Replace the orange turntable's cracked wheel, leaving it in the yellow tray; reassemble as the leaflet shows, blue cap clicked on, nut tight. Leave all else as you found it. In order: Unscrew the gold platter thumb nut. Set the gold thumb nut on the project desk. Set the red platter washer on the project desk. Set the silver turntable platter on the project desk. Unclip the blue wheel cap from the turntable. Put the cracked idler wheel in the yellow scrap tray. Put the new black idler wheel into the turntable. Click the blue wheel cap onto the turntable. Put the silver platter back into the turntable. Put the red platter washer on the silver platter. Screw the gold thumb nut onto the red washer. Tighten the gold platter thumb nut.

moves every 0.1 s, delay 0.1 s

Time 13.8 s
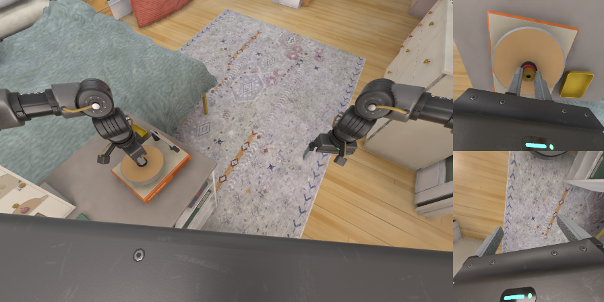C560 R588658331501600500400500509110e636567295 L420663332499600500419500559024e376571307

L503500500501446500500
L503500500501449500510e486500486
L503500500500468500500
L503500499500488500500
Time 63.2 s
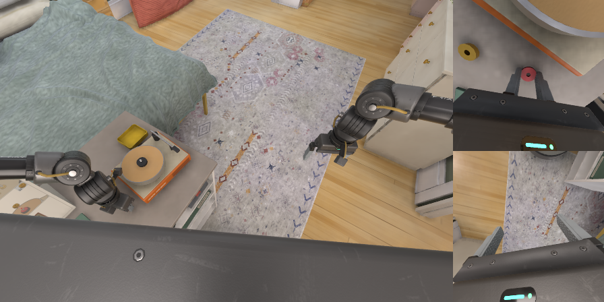C560 R588658331501600501400501509110e636567295 L407689295500600500595500470029e362581285

hold
hold
L502500499
L502497499
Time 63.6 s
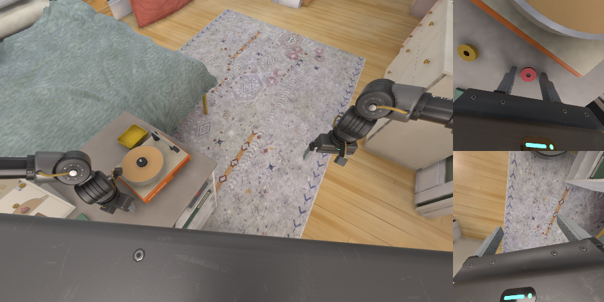C560 R588658331501600501400501509110e636567295 L407689295500600500595500470048e362581285

L503492499
L504481502500499500508
L505467505
L508458512
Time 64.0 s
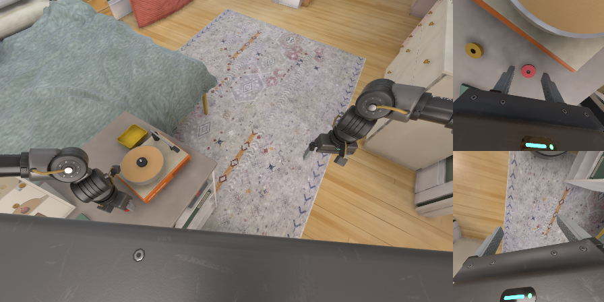C560 R588658331501600501400501509110e636567295 L407683296500600500596500470056e361579284

L512455522
L516460532e500476512
L519467540e505481517
L520475545e508487517
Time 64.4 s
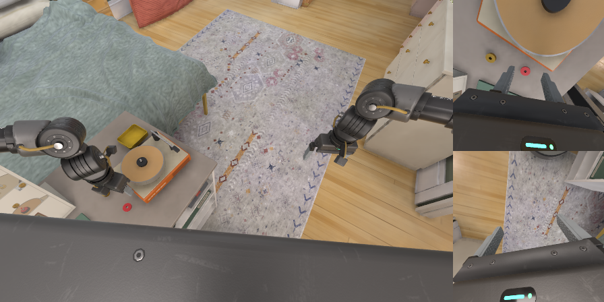C560 R588658331501600501400501509110e636566295 L410666306500600501596500470056e362570290

L520483547
L519491545
L517499539
L512504527500500501500
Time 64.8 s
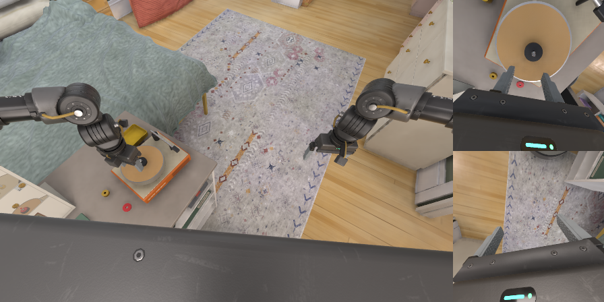C560 R588658331501600501400501509110e636566295 L418659325500600500596500471056e371567303

L508507516
L505507507
L503505502
L502503500
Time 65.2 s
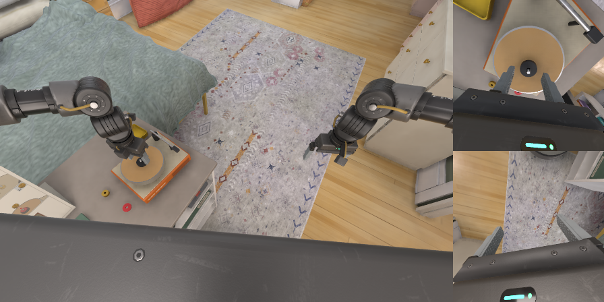C560 R588658331501600501400501509110e636566295 L420662332500600500596500470056e376568308

L502502500
hold
hold
hold
hold
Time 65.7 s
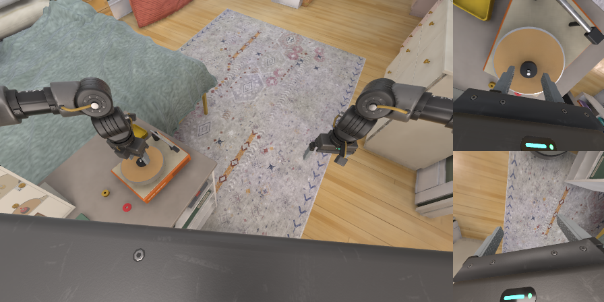C560 R588658331501600501400501509110e636566295 L420662332500600500595500470056e376569308

L502506499
L502512499
L503513500
L502510500
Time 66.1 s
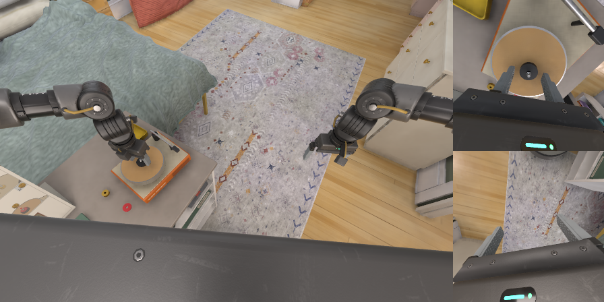C560 R588658331501600501400501509110e636566295 L420665332499600500596500470056e376570308

L502506499
L502503499
L503501500
hold
L502501500500500500460
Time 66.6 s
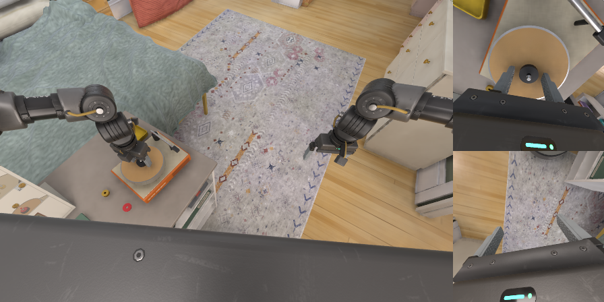C560 R588658331501600501400501509110e636566295 L420667332500600500596500470056e377572308

L502500500500500500460
L502500499500500500460
L502500499500500500460
hold
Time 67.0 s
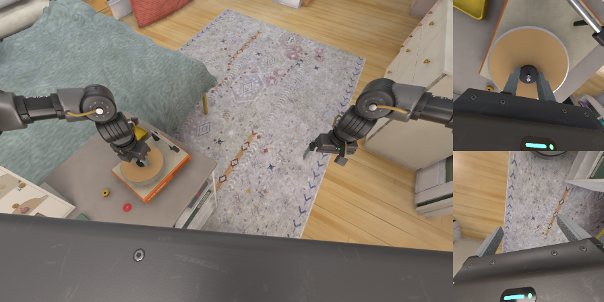C560 R588658331501600501400501509110e636566295 L420667332500600500595500470034e377572308

hold
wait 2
L502489499
L502475499
R501502500 L503464500e483475490
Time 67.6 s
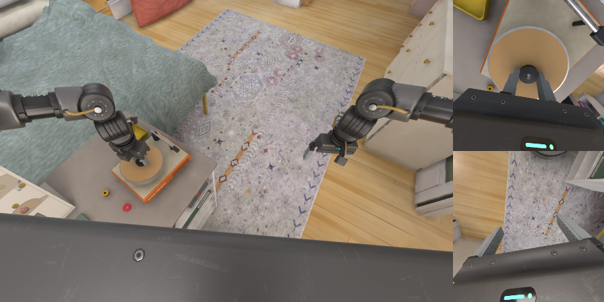C560 R588658331501600501400501509110e636566294 L420664332500600500595500470035e377571307

L501460500e485467492
L493466501e481465487
L481477503e476475478
L466487506e469488467
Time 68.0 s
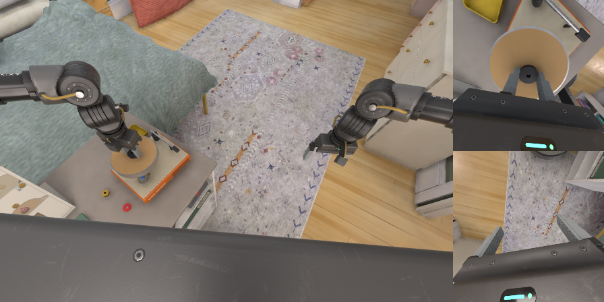C560 R588658331501600501400501509110e636567295 L417650332500600500595501470035e374558308

L453496509e467494462
L447505509
L448510509500500500500
L449515509
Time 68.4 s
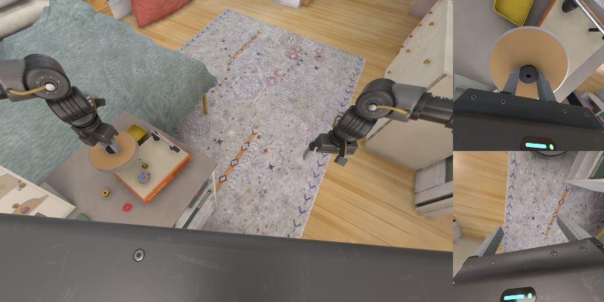C560 R588658331501600501400501509110e636567295 L397650336500600500595500470035e366554299

L452519509
L453524508
L456529507
L462536506
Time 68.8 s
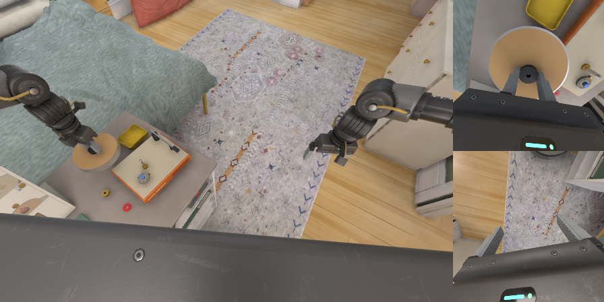C560 R588658331501600501400501509110e636567294 L376659340500600500595500470035e361557292

L470540505
L481539503
L492534502
L500525500
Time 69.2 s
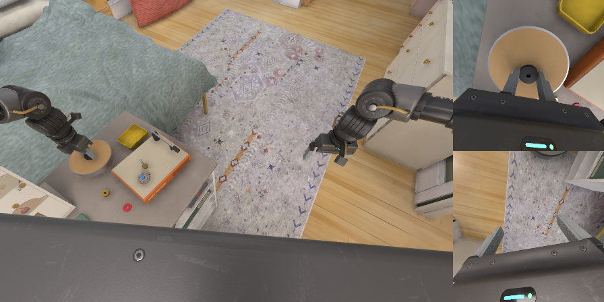C560 R588658331501600501400501509110e636567294 L363676342500600500595500470035e363565293

L503516499
L504508498
L504503498
hold
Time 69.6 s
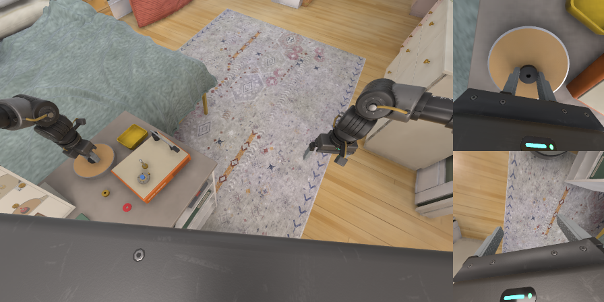C560 R588658331501600501400501509110e636567295 L363682343500600500595500470035e366570295

hold
L503501499499500500521
hold
hold
L502501498
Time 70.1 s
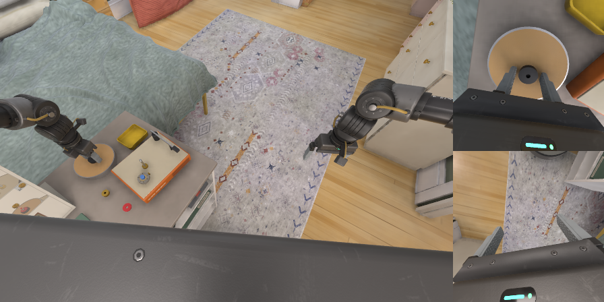C560 R588658331501600501400501509110e636567295 L363682343500600500595500470055e366570296

hold
hold
L503495498
L503485499
L508479497500500500476
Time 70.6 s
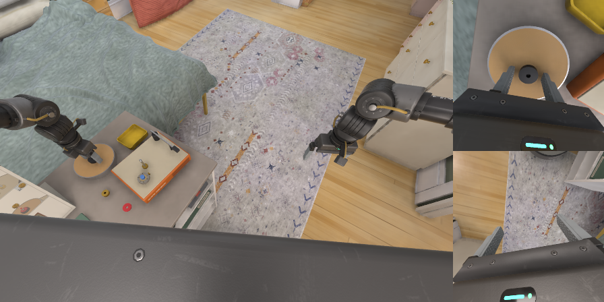C560 R588658331501600501400501509110e636567295 L363682343500600500595500470056e366570296

L518478493
L531481487
L544483483
L551485480
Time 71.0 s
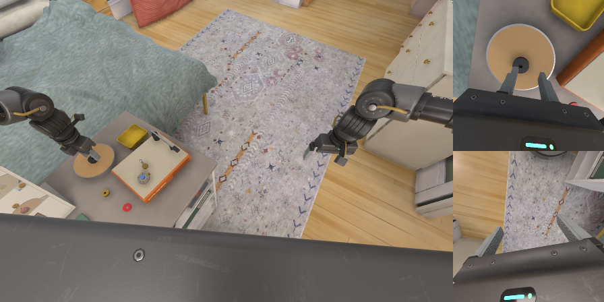C560 R588658331501600501400501509110e636567295 L369673340500600500595500470035e362564292

L554487479
L555490478e501499502
L556492478
L556494479
